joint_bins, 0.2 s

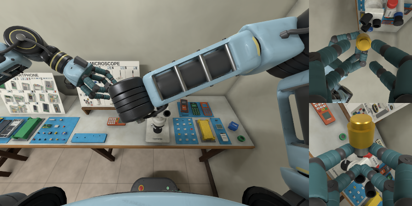R joints 123 9 -98 120 -104 77 -37, 394 78 1149, 62 15 -77, 72 -49 49, 17, tips 18 -15 130, 19 18 130, -19 6 130, -19 -5 130. L joints 101 73 -86 111 -40 75 38, 407 163 1206, -7 -76 -64, 100 -3 -7, 28, tips 19 22 131, 19 -22 131, -19 -22 131, -19 22 131. Torso joints 765. Base. Head 0 50. Camera 130 4 1461, 64 0 -77, 0 -100 0

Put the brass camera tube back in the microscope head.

128 127 128 127 129 128 127 5 128 128 128 128 128 128 128 128 128 128 128 128 128 128 128 128 128 128 128 64 128 128 128 128 128 128 128 128 128 128 128 128 128 128 128 128 128 128
